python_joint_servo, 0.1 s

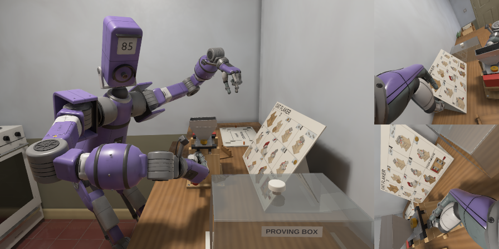R joints 106 49 -82 85 143 -56 52, 532 -53 134, -47 88 0, 63 33 -70, 0, tips 14 41 121, 24 46 124, 4 48 124, -10 42 60. L joints 148 80 -80 103 102 -76 2, 490 336 317, 18 -8 -98, -89 41 -20, 20, tips 15 -22 124, 16 -71 126, 6 -43 74, -10 -40 66. Torso joints 373. Base. Camera 912 -657 437, -55 79 -25, 83 56 -6
right.servo_j([1.849, 0.849, -1.429, 1.485, 2.490, -0.976, 0.903])
right.gripper.move(0.000)
right.move_thumb(0.014, 0.041, 0.121)
right.move_index(0.024, 0.046, 0.124)
right.move_middle(0.004, 0.048, 0.124)
right.move_ring(-0.010, 0.042, 0.060)
left.servo_j([2.582, 1.397, -1.394, 1.795, 1.787, -1.331, 0.042])
left.gripper.move(0.020)
left.move_thumb(0.015, -0.022, 0.124)
left.move_index(0.016, -0.071, 0.126)
left.move_middle(0.006, -0.043, 0.074)
left.move_ring(-0.010, -0.040, 0.066)
torso.move(0.373)
base.move(0.000, 0.000, 0.000)

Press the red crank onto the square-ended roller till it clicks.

right.servo_j([1.852, 0.839, -1.431, 1.506, 2.486, -0.974, 0.912])
right.move_thumb(0.013, 0.041, 0.121)
right.move_index(0.025, 0.051, 0.126)
right.move_middle(0.004, 0.051, 0.126)
left.servo_j([2.583, 1.404, -1.393, 1.795, 1.791, -1.332, 0.036])
left.move_thumb(0.014, -0.022, 0.124)
left.move_index(0.015, -0.071, 0.126)
